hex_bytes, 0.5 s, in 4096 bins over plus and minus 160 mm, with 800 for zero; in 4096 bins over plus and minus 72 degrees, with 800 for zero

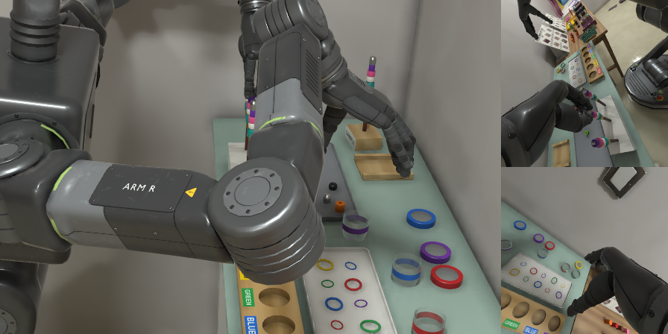R 165 529 987, 0 100 0, 100 0 7, 96, tips 15 -12 123, 21 106 124, 4 106 125, -13 107 122, -28 104 102. L 29 622 1426, 0 100 0, -22 0 98, 6, tips 16 -35 124, 25 -55 127, 6 -56 125, -10 -43 56, -22 -42 51. Base. Camera 1584, 2 48 88, 100 -4 0

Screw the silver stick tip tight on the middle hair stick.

8027FC7FE80080080000080080080080080080080080080080080080080080080080F8057F88027FE40ACCF80086B80280175C80280178A80680181D81C7F8802814800800800
